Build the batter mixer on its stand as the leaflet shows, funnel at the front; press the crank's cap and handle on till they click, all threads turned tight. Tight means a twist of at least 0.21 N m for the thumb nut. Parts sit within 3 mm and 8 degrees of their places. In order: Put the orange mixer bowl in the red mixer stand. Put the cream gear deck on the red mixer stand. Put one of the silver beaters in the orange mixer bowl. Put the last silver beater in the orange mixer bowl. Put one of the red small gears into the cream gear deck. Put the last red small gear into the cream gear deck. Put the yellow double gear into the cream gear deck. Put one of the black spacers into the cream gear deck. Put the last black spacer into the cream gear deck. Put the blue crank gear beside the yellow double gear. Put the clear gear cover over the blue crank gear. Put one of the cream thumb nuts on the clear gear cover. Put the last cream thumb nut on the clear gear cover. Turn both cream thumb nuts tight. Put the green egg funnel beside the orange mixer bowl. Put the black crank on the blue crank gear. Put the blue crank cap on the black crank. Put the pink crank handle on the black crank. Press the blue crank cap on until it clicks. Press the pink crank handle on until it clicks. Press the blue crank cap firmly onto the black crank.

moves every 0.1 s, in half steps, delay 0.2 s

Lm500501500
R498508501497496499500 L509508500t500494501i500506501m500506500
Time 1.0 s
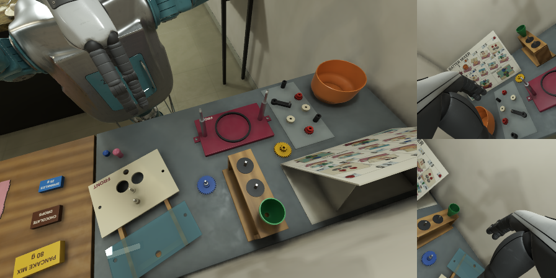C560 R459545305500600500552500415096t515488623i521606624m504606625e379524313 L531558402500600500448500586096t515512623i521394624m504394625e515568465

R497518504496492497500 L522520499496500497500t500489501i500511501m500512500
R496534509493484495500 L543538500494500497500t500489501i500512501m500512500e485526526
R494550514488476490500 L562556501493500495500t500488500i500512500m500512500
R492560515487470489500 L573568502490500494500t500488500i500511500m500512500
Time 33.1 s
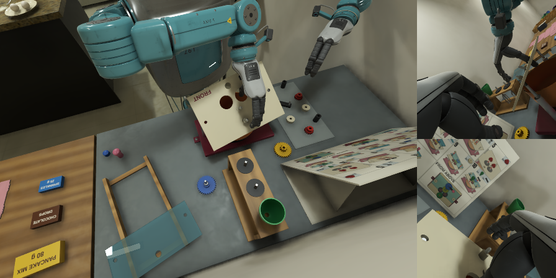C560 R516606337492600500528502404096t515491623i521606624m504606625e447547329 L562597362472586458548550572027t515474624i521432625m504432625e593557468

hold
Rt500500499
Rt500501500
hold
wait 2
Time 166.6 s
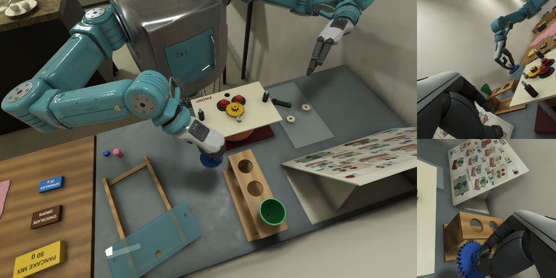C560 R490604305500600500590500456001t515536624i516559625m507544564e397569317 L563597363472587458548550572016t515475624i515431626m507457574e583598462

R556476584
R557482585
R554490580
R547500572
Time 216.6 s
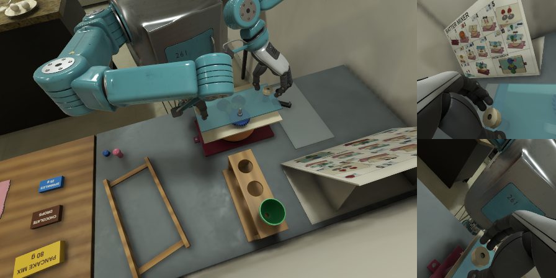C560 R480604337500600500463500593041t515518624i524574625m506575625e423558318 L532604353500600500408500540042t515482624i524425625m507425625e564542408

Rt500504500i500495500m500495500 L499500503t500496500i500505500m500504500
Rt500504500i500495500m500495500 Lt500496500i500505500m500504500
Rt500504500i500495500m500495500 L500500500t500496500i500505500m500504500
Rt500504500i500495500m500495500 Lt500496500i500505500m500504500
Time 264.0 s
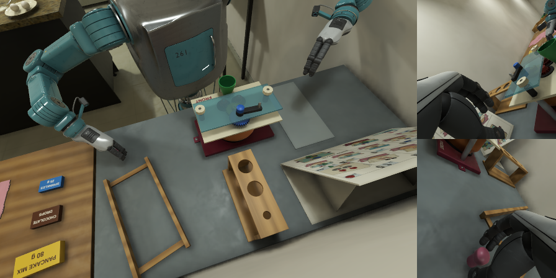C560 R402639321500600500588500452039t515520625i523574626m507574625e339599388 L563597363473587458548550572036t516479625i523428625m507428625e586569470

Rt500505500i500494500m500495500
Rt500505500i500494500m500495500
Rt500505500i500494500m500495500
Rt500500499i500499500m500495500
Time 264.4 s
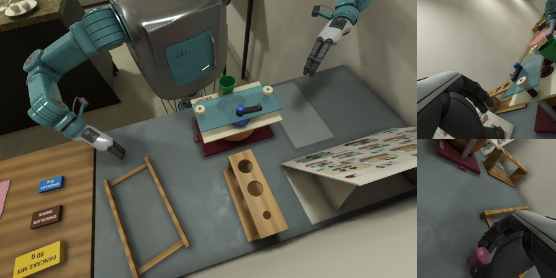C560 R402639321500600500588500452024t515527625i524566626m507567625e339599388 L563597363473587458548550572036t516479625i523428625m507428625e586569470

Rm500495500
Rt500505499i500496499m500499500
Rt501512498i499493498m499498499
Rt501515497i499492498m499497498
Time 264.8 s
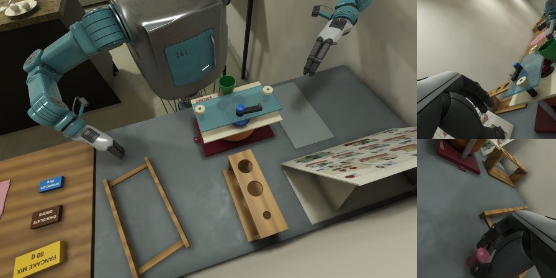C560 R402639321500600500588500453022t515526624i524564626m507562626e339599388 L563597363473587458548550572036t516479625i523428625m507428625e586569470

hold
R500490500t501512497m500496498
R498470501
R504442500
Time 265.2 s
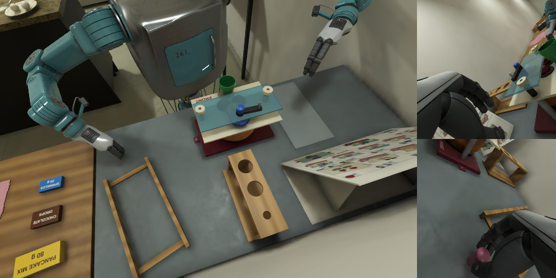C560 R402639321500600500588500452019t515529624i524563626m506563625e339598388 L563597363473587458548550572036t516479625i523428625m507428625e586569470

R514418497e497486468
R534408496e499480446
R555412493498500501500t501513496i499491497m500495498e504466423
R578426490t502514496e506450409
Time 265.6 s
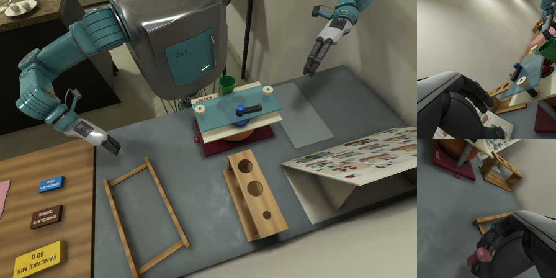C560 R404625321500600500588500452019t515529624i524563626m506563625e338595381 L563597363473587458548550572036t516479625i523428625m507428625e586569470

R593442487e517438396
R603456489500498500500
R607466489t502516495i498491497m500494497
R610472489498500501500i498490497
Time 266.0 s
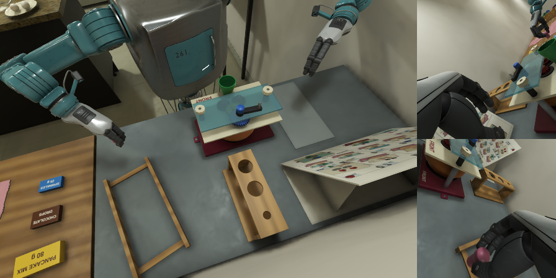C560 R421610318499600499588501453018t515529624i525563626m506563625e341582360 L563597363473587458548550572036t516479625i523428625m507428625e586569470

R610474494
R610474498e576416417
R609472501
R609470505
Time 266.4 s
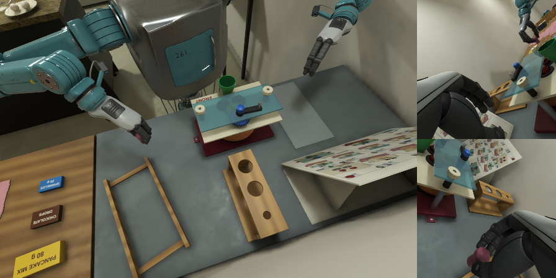C560 R444604317498600499588501453018t515530624i525563626m507563625e355565339 L563597363473587458548550572036t516479625i523428625m507428625e586569470

R609472510
R609472514497500499500
R610472519
R608470524e610444478
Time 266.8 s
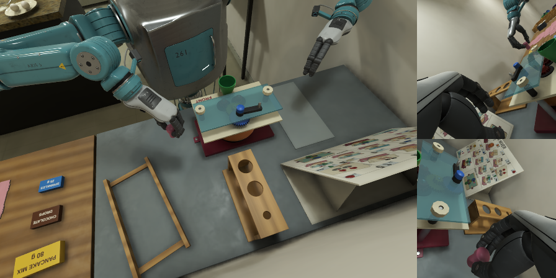C560 R470598319498600498588501453018t515530624i525563626m507563625e376550327 L563597363473587458548550572036t516479625i523428625m507428625e586569470

R605470528e610448489
R603470532e607456497
R603472536498500501500e608464504
R601472541e608470511
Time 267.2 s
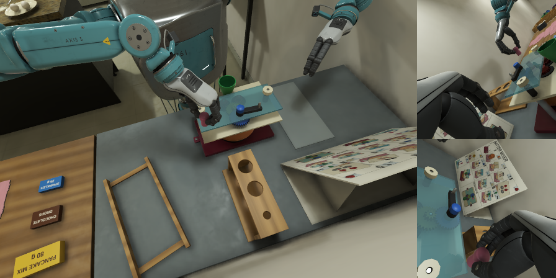C560 R490592323497600498588501453018t515530624i525563626m507563625e400539324 L563597363473587458548550572036t516479625i523428625m507428625e586569470

R600474544e606472521
R598480543e600478526
R590492541e594488527
R569506531
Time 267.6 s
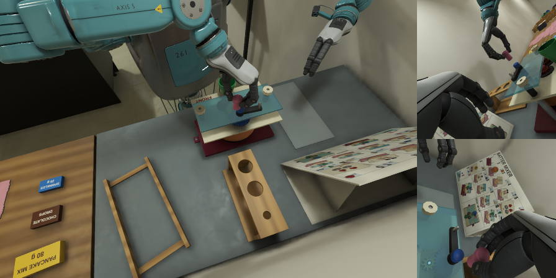C560 R512586332496600497588502453018t515530624i525563626m507563625e423533328 L563597363473587458548550572036t516479625i523428625m507428625e586569470

R536520517t503516496m499494498
R512524505
hold
hold
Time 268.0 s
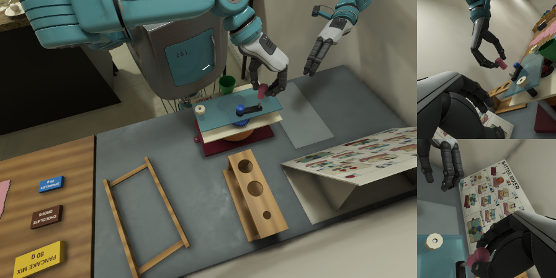C560 R524588338496600497588502453018t515530624i525563626m506563625e433534330 L563597363473587458548550572036t516479625i523428625m507428625e586569470

R500500500
hold
hold
R495508496
R494518494502500499500
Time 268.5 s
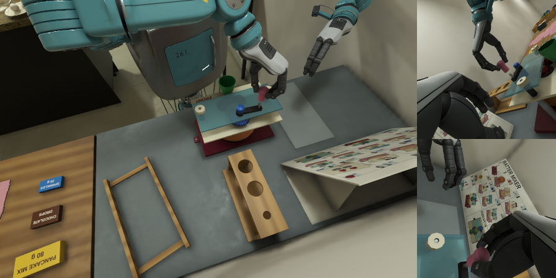C560 R524590338497600497588501453018t515530625i525563626m506562625e433534330 L563597363473587458548550572036t516479625i523428625m507428625e586569470

R495522496
R498520496
R500520500t502516495i497489496m500495498
R500522500
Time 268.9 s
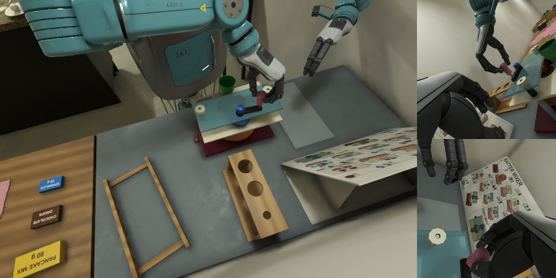C560 R523594337497600498588501453018t516530625i525563626m506562625e432536329 L563597363473587458548550572036t516479625i523428625m507428625e586569470

R500516500
hold
hold
hold
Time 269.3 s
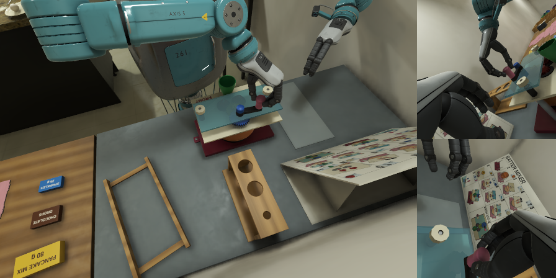C560 R523597337497600498588501453018t516530624i523563626m506562625e433537328 L563597363473587458548550572036t516479625i523428625m507428625e586569470

R494500514
R486500530e494486506
R477500537e489484506
R469500535e481484503
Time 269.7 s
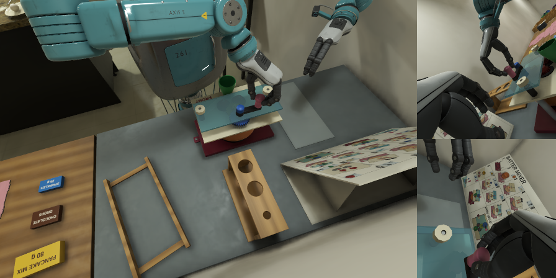C560 R522596340497600498588501453018t516530624i523563626m506562625e432536329 L563597363473587458548550572036t516479625i523428625m507428625e586569470

R461500530e475486500
R456500523e470488498
R453500514e463492495
R451502506e457496491
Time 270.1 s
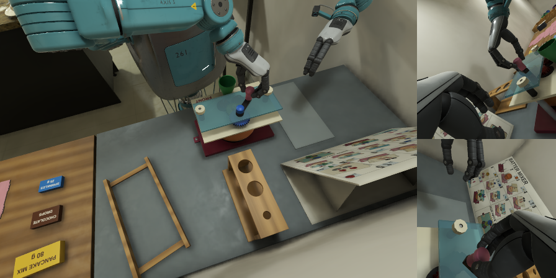C560 R514596346498600498588501453018t516530624i523563626m506562625e428533329 L563597363473587458548550572036t516479625i523428625m507428625e586569470

R452500496e455498492
R452500487e452502491
R457500478e450506490
R462500470e451510490
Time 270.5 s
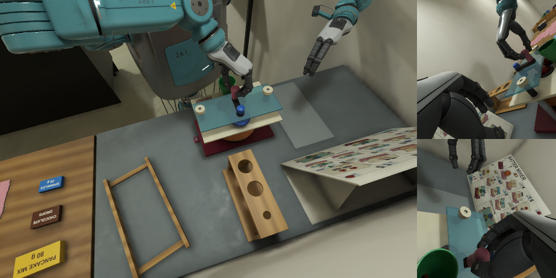C560 R504596346498600498588501453018t516530624i523563626m506562625e418533327 L563597363473587458548550572036t516479625i523428625m507428625e586569470

R468500465e454512490
R474502459e461516491
R483502455t501516495e467514493
R491500453
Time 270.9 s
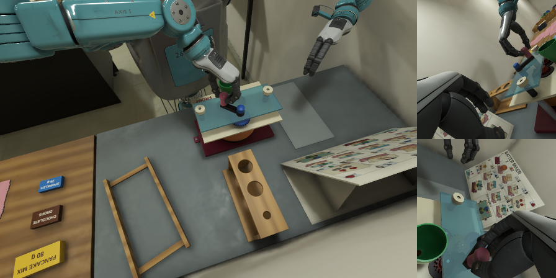C560 R496596339498600498588501453018t516530624i523563625m506562625e408535325 L563597363473587458548550572036t516479625i523428625m507428625e586569470

R498500458
R503500467
R503500480
hold
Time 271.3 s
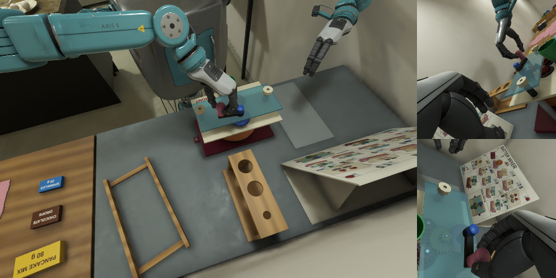C560 R496596330497600498588501453018t515530624i523563625m506562625e405538324 L563597363473587458548550572036t516479625i523428625m507428625e586569470

hold
hold
Lt504498500i501496500m500499501
Lt527486498i502478499m500486503
Lt547465486i503455491m500461502
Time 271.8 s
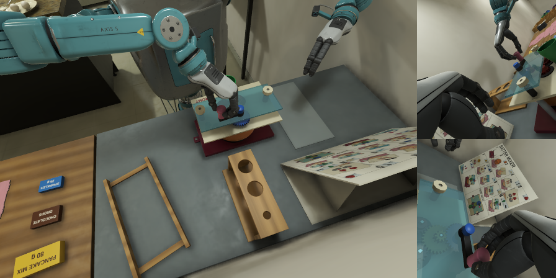C560 R496596329497600498588501453018t515530624i523563625m506562625e405538324 L563597363473587458548550572036t516478625i523428625m507428625e586569470

Lt546447469i502446481m499442492
Lt520438457i501458478m498441479
Lt493449461i500477484m498464481
Lt484471478i500490491m498484488
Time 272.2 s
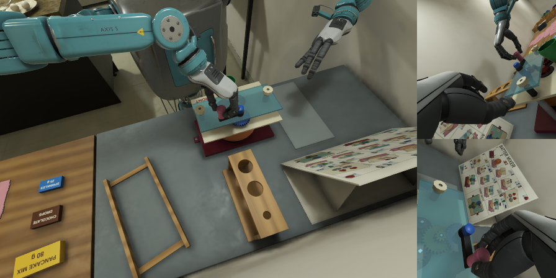C560 R496596329497600498588501453018t515530624i523563625m506562625e405538324 L563597363473587458548550572045t569437604i526375613m506378624e586569470

Lt491491494i499500501m499497497
Lt497505505i494519516m499520512
Lt495520512i490552527m499567515
Lt484534512i492578519m501595483
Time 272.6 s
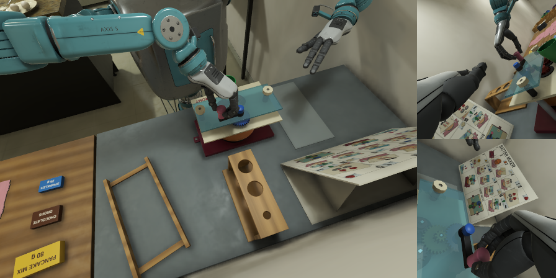C560 R496596329497600498588501453018t515530624i523563625m506562625e405538324 L563597363473587458548550572026t559399576i526362603m504354609e586569470

Lt472543502i497564507m503575456
Lt471538496i501541497m502534457
Lt482523494i501516497
Lt490512495m500502493
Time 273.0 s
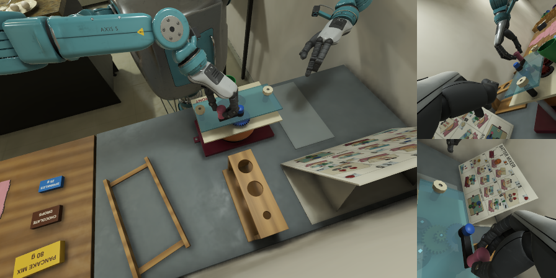C560 R496596329497600498588501453018t515530624i523563625m506562625e405538324 L563597363473587458548550572000t532443586i517445626m506455584e586569470

Lt497503498i500505499m500500495
R500502500t500508498i499494499m500498499 L494494497502504499500t498502499i500503499
Rt499500500i500499500m500499500 L483484489505508497500t499501499
Rt500499500i500501500m500501500 L460478476509514495500t498501498e506472456
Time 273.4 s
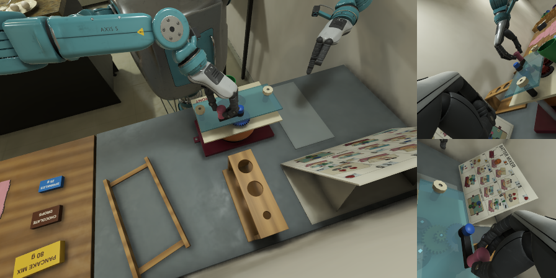C560 R496596329497600498588501453018t515529624i523563625m506562625e405538324 L562597363473587458548550572000t523455582i517452625m506456576e586568469

Rt500499500i500502500m500502500 L434482460511518492500
R499500498t501499500i500503500m500503500 L416488449512520489500
R502498499t501498500i500503500m500503500 L407496445514520488500
R502486499t501493499i500507499m500507500 L407500445512522489500e487458398
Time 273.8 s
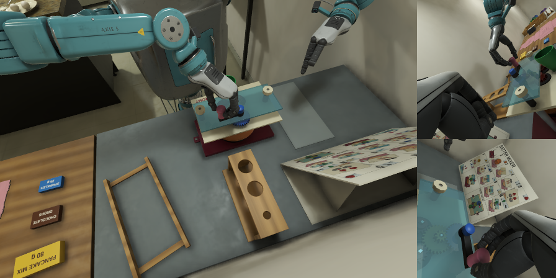C560 R496597329497600498588501453023t514527625i523565626m506565625e405538324 L550593356473591469560541569000t521456580i517452625m506456575e587562456

R500472500t500494500i500506500 L406502446510522490500
R487462498499496494500t500497500i500504500 L406502446510520488500
R469464494495490487500m500502500 L406506446510520488500e458470395
R449474484491486478500 L408504447509518486500e452470401
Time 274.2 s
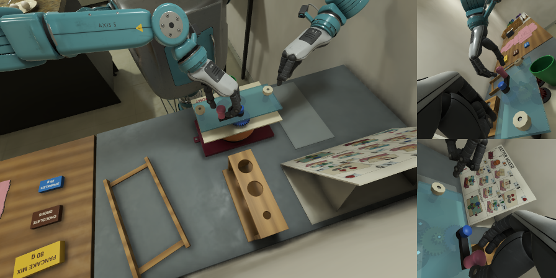C560 R496593329498600498588501453035t515521624i524572625m506571625e403537324 L532593346477595480572531563000t521456580i517452625m506456575e583554434

R429494481490482473500 L416502452507516487500e447474408
R415510477490480473500 L433502463506514490500e454484430
R410518475492480472500 L455500474503510494500e465490451
R407524474492482472500 L475502486501506497500
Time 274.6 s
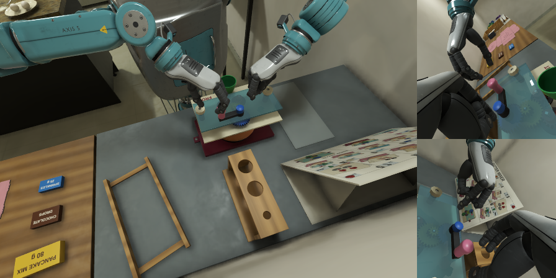C560 R484589326515599492592484464036t515521625i524572626m506572625e379547327 L514594336484598489582520554000t521456580i517452625m506456575e573549414

R405524474494482472500 L490500494500502500500
R407528474495482473500
R418526473496482475500
R434520478496486480500
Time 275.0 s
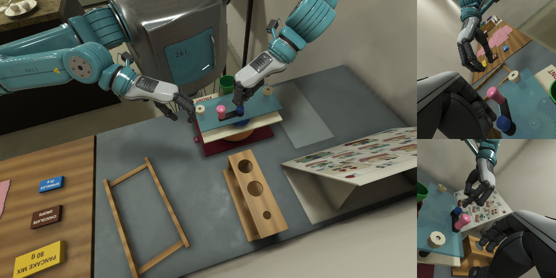C560 R465594320536593491590463478036t515521625i524572626m506572625e353568342 L510595333485599491584517551000t521456580i517452625m506456575e570549411

R453512484497490486500
R475506491
R491504496499498498500 L500500500
hold
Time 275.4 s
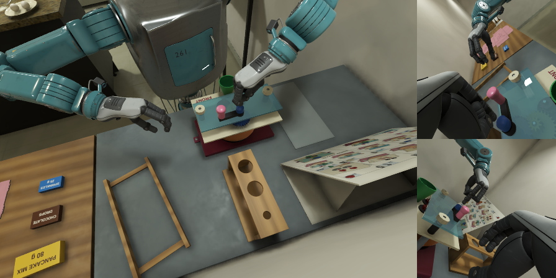C560 R453597316549587492586450487036t515521625i524572626m506572625e345575352 L510595333485598491584517551000t521456580i517452625m506456575e570549411

R500500500
hold
L501504502
L500510504
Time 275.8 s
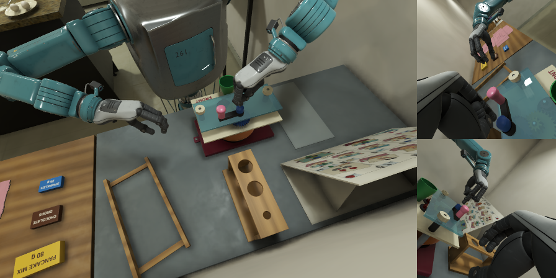C560 R453597316550586492585450487036t515521625i524572626m506572625e345576353 L510595333485598491584517551000t521456580i517452625m506456575e570549411

L502516504
L503514501
L503514501
L504514503
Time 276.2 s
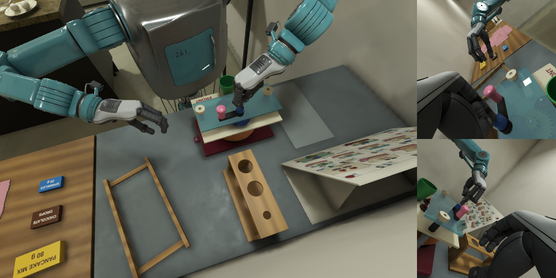C560 R453597316549587492586450487036t515521625i524572626m506572625e345576353 L510597334485598491584517551000t521456580i517452625m506456575e571550411

L506520503
L508524502501502497500
L510530502
L510534502
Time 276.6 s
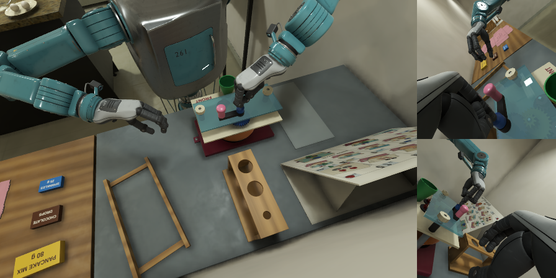C560 R453597316550586492586450487036t515521625i524572626m506572625e345575353 L510598334485598490584518551000t521456580i517451625m506456575e572551412

L510538502
hold
L506534499i500502499
L502524499i501503499
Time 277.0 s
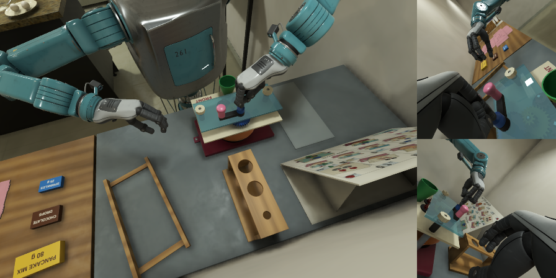C560 R452597317550586492585450487036t515521625i524572626m506572625e345575353 L511598334484598489584519551000t521456580i517450625m506456575e572552412

L499516498
L496508497e493490495
Re500508500 L495494498i500503499e494482497
L496476500i500503499
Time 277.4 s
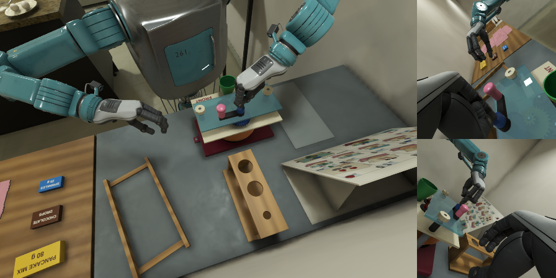C560 R453597316549587492586450487036t515521625i524572626m506572625e345575353 L511598334485598490584518551000t521456580i518452625m506456575e571551412

L492460498i499500500
L481454494
L463466490i500498501
L445484482
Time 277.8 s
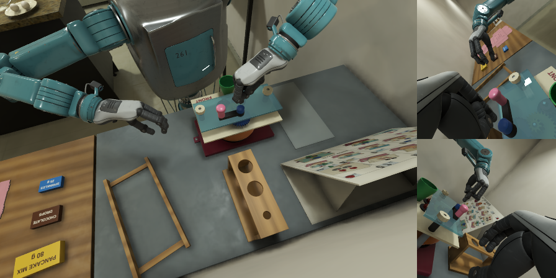C560 R453597316549587492586450487036t515521625i524572626m506572625e345577353 L507590333486599491584517551000t521456580i517453624m506456575e569547411

L442498481e467484472
L454506486e474486480
L474506493e486498487
L491504496e494502494
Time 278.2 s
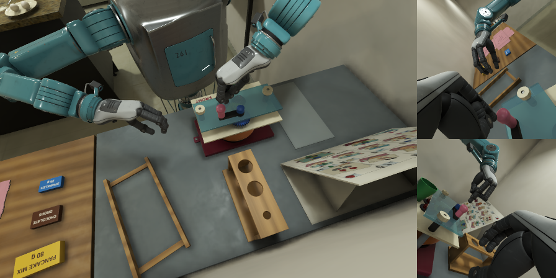C560 R453597316550587492586450487036t515521625i524572626m506572625e345576353 L498589330486599491585517551000t521456580i518453624m506456575e563543405

hold
hold
hold
L500500500
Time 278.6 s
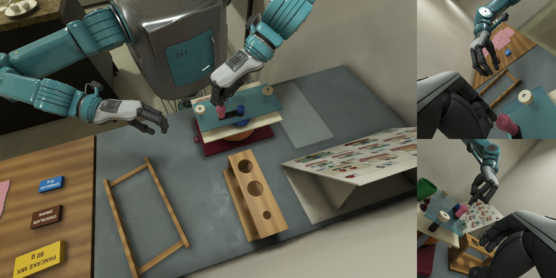C560 R453597316549587492586450487036t515521625i524572626m506572625e345577353 L496590329486599491584517551000t521456580i518453624m506456575e562544404

L500500500
L508498502
L524494507
L543494513
L561498517499498503500
L559510518e534512534
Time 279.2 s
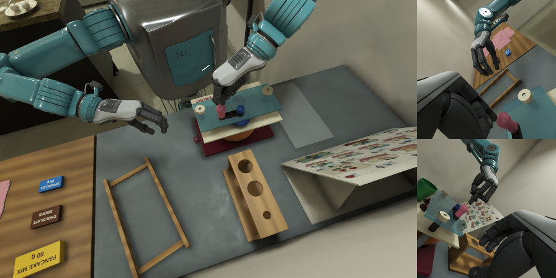C560 R453597316550587492586450487036t515521625i524572626m506572625e345577353 L500589330486599491585517551000t521456580i518453624m506456575e565544407

L543526513e524516519
L522536507e514516509
L505538502e507516501
L502532499
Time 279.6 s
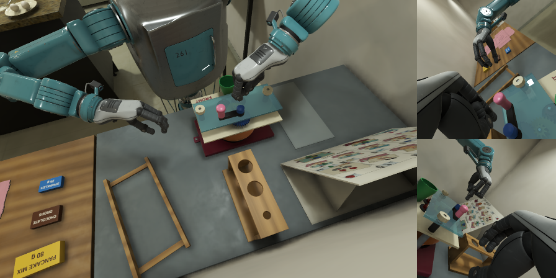C560 R453597316550586492585450487036t515521625i524572626m506572625e345576353 L510592334485598490584518551000t521456580i518453624m506456575e571548412

L502520499
L503514501
L505516502
L508520502
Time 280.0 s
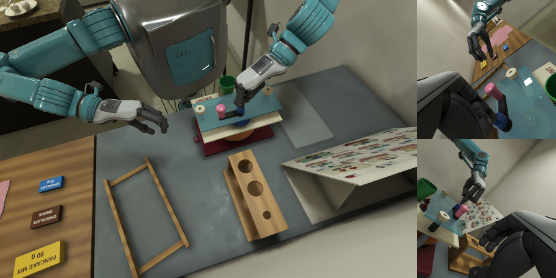C560 R453597316550587492586450487036t515521625i524572626m506572625e345576353 L511598334485598490584518551000t521456580i518453624m506456575e571550412

L509526504i499499500
L511534503
L513540502i499499500
L513544502i499498501
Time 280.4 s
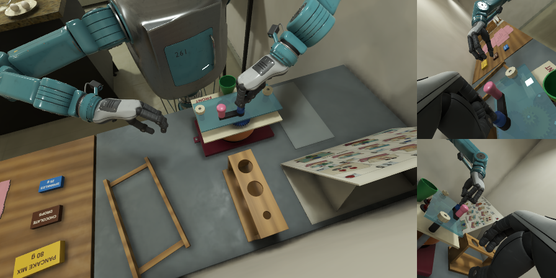C560 R452597316550586492585450487036t515521625i524572626m506572625e345576353 L511598334484598489583520551000t521456580i517452625m506456575e572551413

hold
L509538500
L503528496i500501500
L497518495i500503499
